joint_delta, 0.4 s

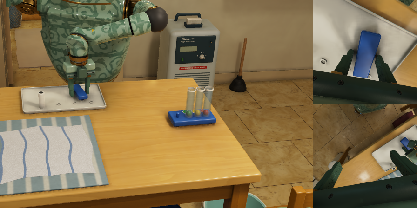R joints 150 39 -90 108 -95 132 -154, 380 -158 304, 0 0 -100, 0 100 0, 110. L joints 121 24 -111 106 127 -87 136, 485 85 24, 1 1 -100, -56 83 0, 50. Torso joints 215. Base. Camera 2200 564 938, -88 -9 -47, -14 99 7

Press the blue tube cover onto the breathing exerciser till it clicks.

L499501501498503500497450 B500500500
